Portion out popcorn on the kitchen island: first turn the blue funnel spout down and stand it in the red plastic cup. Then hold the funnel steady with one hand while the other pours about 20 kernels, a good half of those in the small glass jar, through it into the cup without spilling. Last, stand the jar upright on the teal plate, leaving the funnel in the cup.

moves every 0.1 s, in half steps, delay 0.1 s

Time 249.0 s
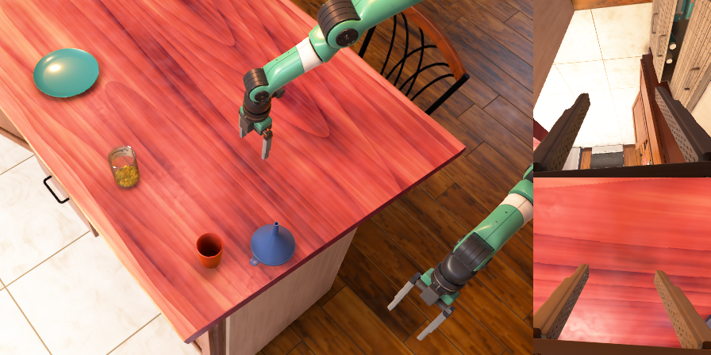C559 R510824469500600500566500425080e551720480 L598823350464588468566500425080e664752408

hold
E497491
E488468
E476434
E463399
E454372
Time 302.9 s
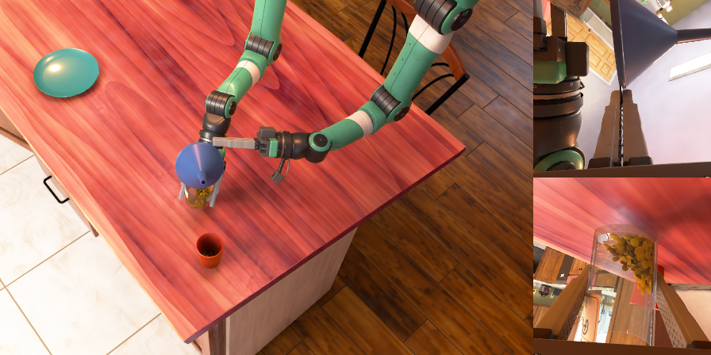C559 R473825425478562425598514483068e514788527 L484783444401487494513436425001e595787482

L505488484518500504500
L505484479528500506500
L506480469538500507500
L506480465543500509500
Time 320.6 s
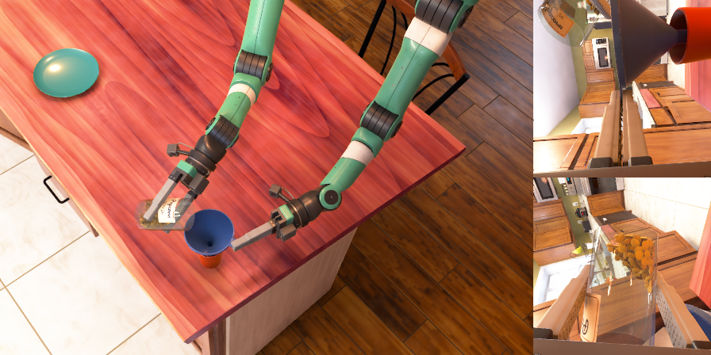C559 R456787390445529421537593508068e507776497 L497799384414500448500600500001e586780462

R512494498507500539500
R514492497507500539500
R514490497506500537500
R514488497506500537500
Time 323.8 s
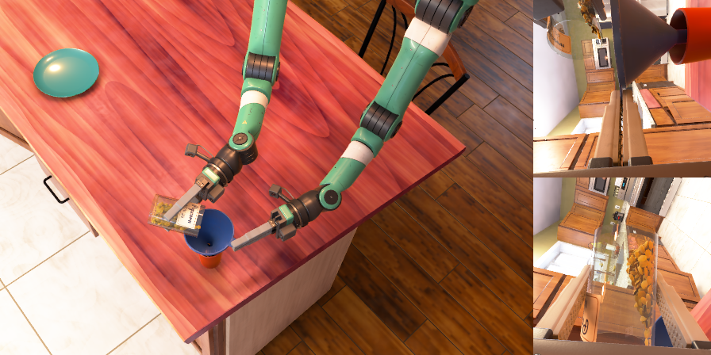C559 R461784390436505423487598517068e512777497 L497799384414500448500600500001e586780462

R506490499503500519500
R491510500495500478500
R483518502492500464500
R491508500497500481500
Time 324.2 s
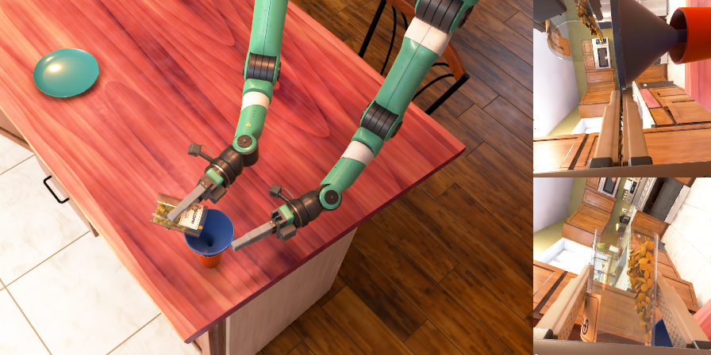C559 R462783389436503423483597518068e512777497 L497799384414500448500600500001e586780462

R508490498504500520500
R519476497509500543500
R510490497503500519500
R492510502495500478500
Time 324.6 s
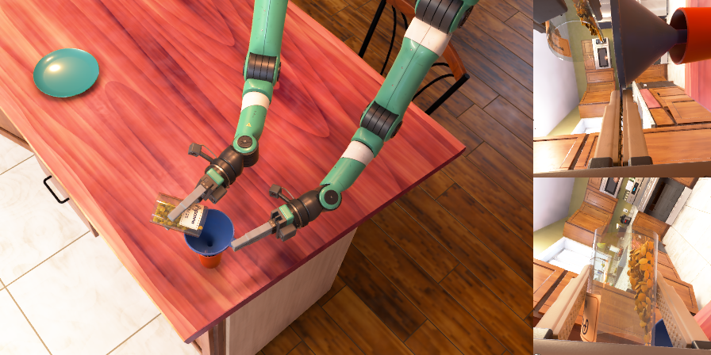C559 R462782389436500423476595519068e512777497 L497799384414500448500600500001e586780462

R483518502494500463500
R491510500496500480500
R508490498503500519500
R519478497507500544500
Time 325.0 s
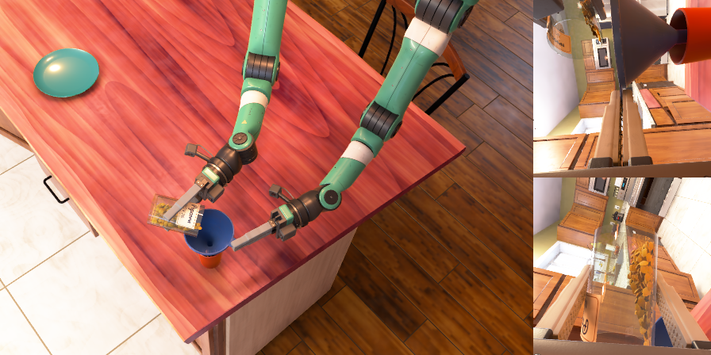C559 R461784390436505423487598517068e512777497 L497799384414500448500600500001e586780462

R508490498503500519500
R491510500497500477500
R483518502493500461500
hold
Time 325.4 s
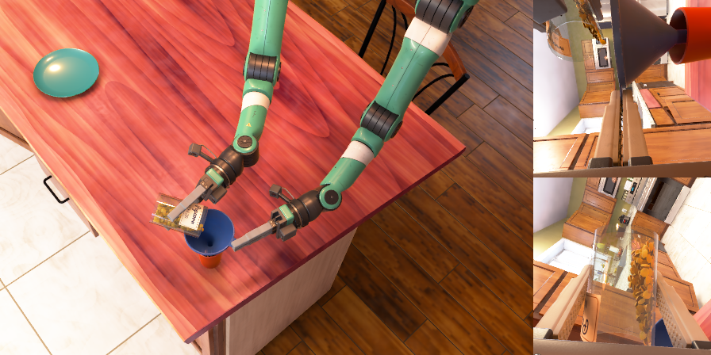C559 R462783389436503423483597518068e512777496 L497799384414500448500600500001e586780462

hold
hold
hold
hold
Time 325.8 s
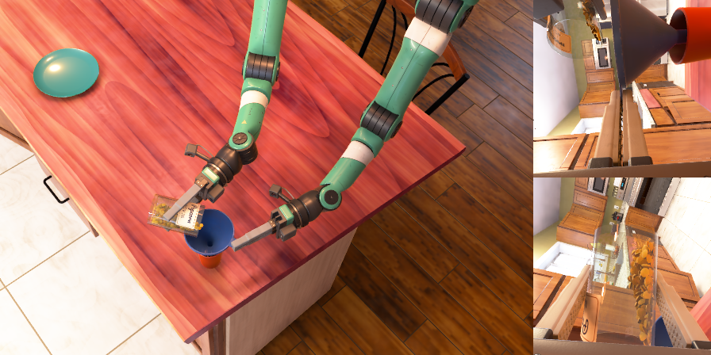C559 R461784390436506423489598517068e512777497 L497799384414500448500600500001e586780462

hold
hold
hold
R510486497505500527500
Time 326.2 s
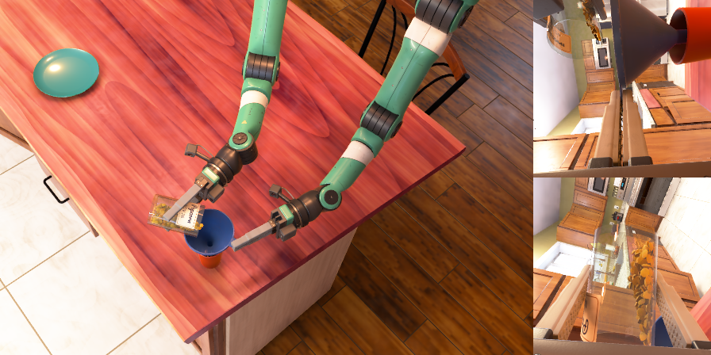C559 R461784390436506423488598517068e512777497 L497799384414500448500600500001e586780462

R518476495509500543500
R510488497504500520500
R491508500495500478500
R483518502494500463500
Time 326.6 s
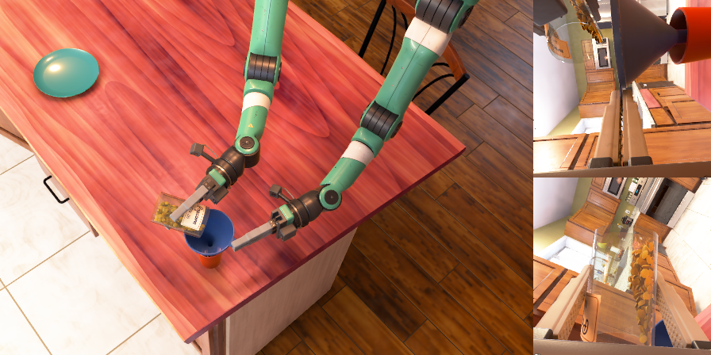C559 R463782389436499423475595520068e513777496 L497799384414500448500600500001e586780462

R491508500496500480500
R510490497503500519500
R519478497507500544500
R508490498503500519500
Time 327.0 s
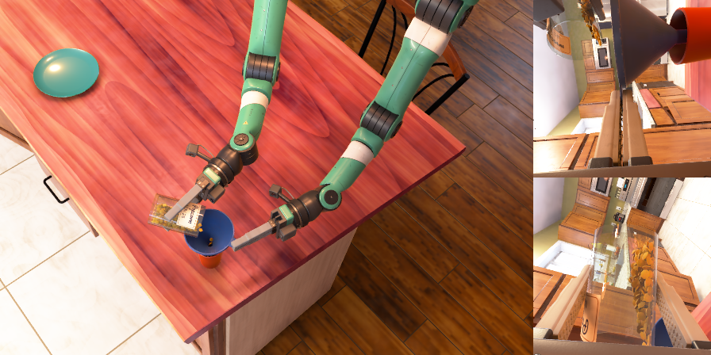C559 R461783389436504423485597518068e512777497 L497799384414500448500600500001e586780462

R491510500497500477500
R483518502494500463500
R491510500497500481500
R509490500504500520500
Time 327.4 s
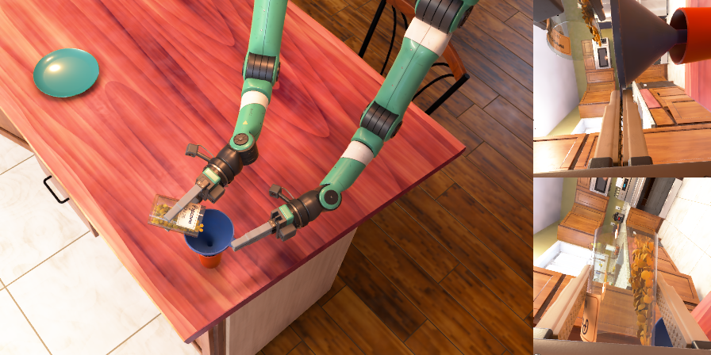C559 R461784389436506423488598518068e512777496 L497799384414500448500600500001e586780462

R519476497506500542500
R508488498503500519500
R491510500495500478500
R483518502494500463500
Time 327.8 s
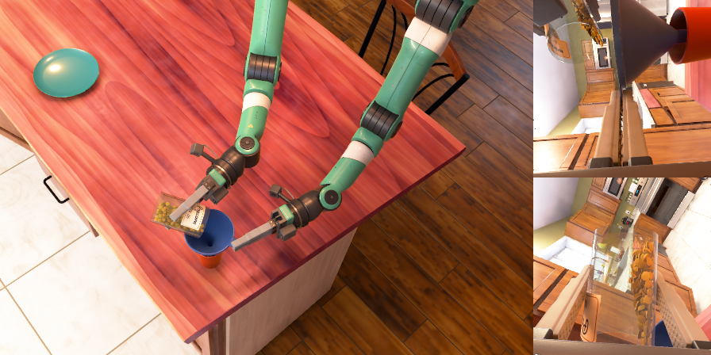C559 R463782389436499423475595520068e513777496 L497799384414500448500600500001e586780462

R492510502496498480500
R508490498503500519500
R519478497507500544500
R510490497503500519500
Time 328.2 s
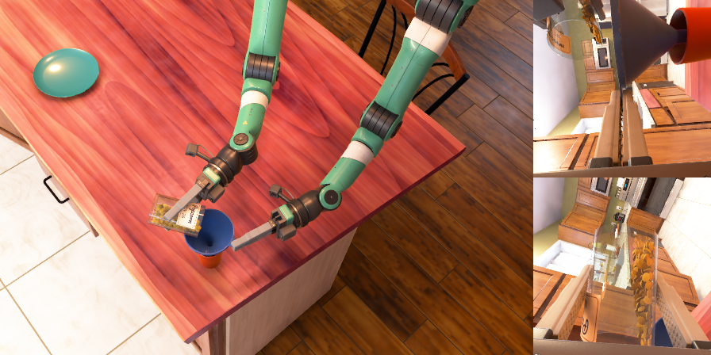C559 R462783389436502423481596519068e512777497 L497799384414500448500600500001e586780462

R491510500497500477500
R483518502494500463500
R491508500497500481500
R508490498504500520500
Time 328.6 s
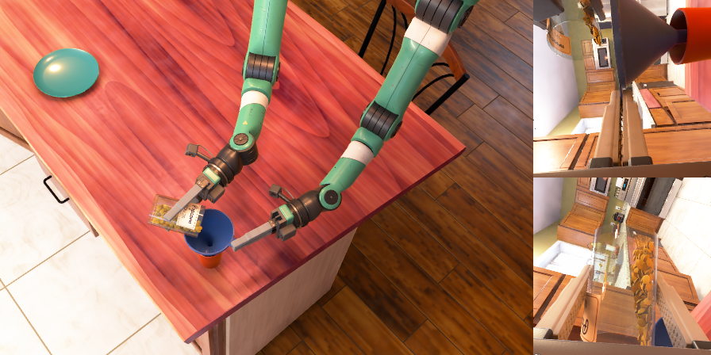C559 R461784389436505423486597518068e512777496 L497799384414500448500600500001e586780462

R519478497506500542500
R508490498503500519500
R492510502495500478500
R483518502494500463500
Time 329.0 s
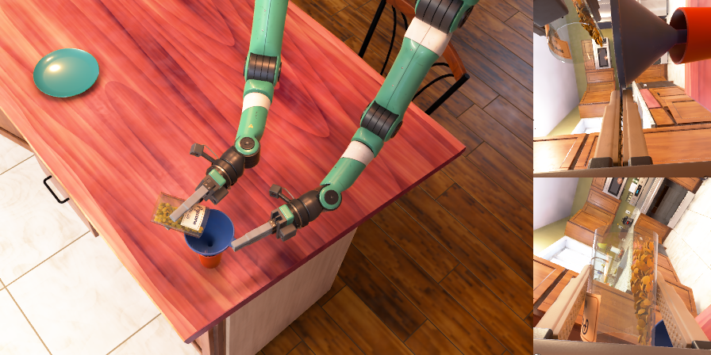C559 R463782389436499423475595520068e513777496 L497799384414500448500600500001e586780462

R489512501496498475500
hold
hold
hold
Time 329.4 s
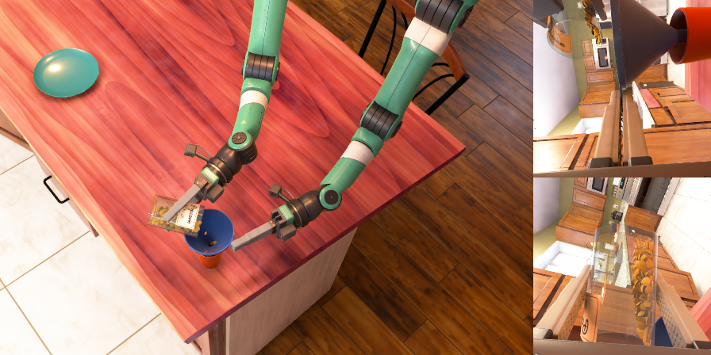C559 R461784389437506423489598517068e512777497 L497799384414500448500600500001e586780462

hold
hold
hold
hold
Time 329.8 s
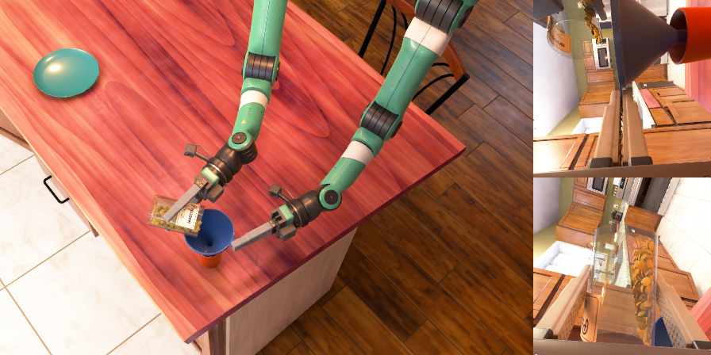C559 R461784389437506423489598517068e512777497 L497799384414500448500600500001e586780462

hold
hold
R511484499505502527500
R519476497507502544500
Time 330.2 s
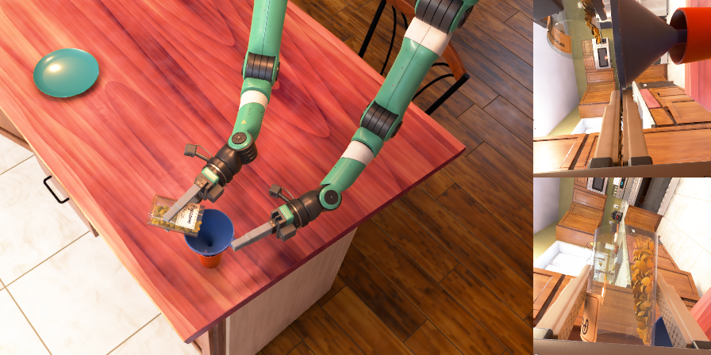C559 R461784389437506423489598517068e512777497 L497799384414500448500600500001e586780462

R511488499502500521500
R492510502495500478500
R483518502494500463500
R491508500496500480500
